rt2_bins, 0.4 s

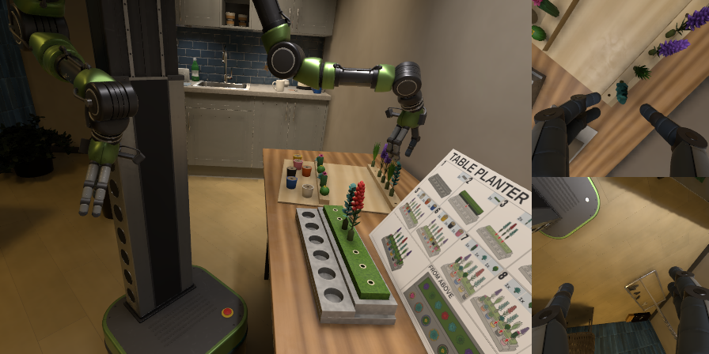R 138 -266 119, 7 -35 -93, 89 -40 22, 126, tips 0 -75 146, 12 74 147, -12 74 147. L 558 499 179, 0 -1 -100, 30 95 -1, 53, tips 0 36 146, 12 -35 146, -12 -35 146. Base. Camera 796 -467 453, -58 71 -40, 75 65 6

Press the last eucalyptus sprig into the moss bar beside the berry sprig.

0 128 128 128 128 128 128 0 128 128 128 128 128 128 128 128 128 128 128 128 128 128 128 147 128 128 128 128 128 128 128 128 128 128 128 128
